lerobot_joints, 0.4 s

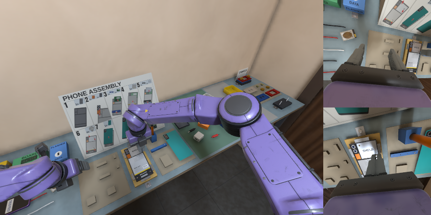R joints 100 10 61 76 86 79 21, 541 -17 848, 0 0 -100, 27 -96 0, 4. L joints 141 55 26 137 47 57 85, 456 224 909, 49 -3 -87, 22 -96 15, 70. Torso joints 726. Base. Camera 132 -18 1449, 73 -17 -66, -22 -97 0
{"right_j1.pos": 100.4, "right_j2.pos": 9.8, "right_j3.pos": 60.8, "right_j4.pos": 75.5, "right_j5.pos": 85.7, "right_j6.pos": 78.9, "right_j7.pos": 21.3, "right_grip.pos": 4, "left_j1.pos": 141.1, "left_j2.pos": 54.5, "left_j3.pos": 26.0, "left_j4.pos": 136.5, "left_j5.pos": 47.3, "left_j6.pos": 57.0, "left_j7.pos": 84.8, "left_grip.pos": 74, "t1.pos": 726.0, "forward.pos": 0.0, "left.pos": 0.0, "turn_left.pos": 0.0}

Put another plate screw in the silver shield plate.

{"right_j1.pos": 96.8, "right_j2.pos": 0.1, "right_j3.pos": 61.7, "right_j4.pos": 62.7, "right_j5.pos": 86.8, "right_j6.pos": 81.3, "right_j7.pos": 18.3, "right_grip.pos": 6, "left_j1.pos": 141.1, "left_j2.pos": 54.6, "left_j3.pos": 26.0, "left_j4.pos": 136.5, "left_j5.pos": 47.4, "left_j6.pos": 57.0, "left_j7.pos": 84.7, "left_grip.pos": 74, "t1.pos": 726.0, "forward.pos": 0.0, "left.pos": 0.0, "turn_left.pos": 0.0}
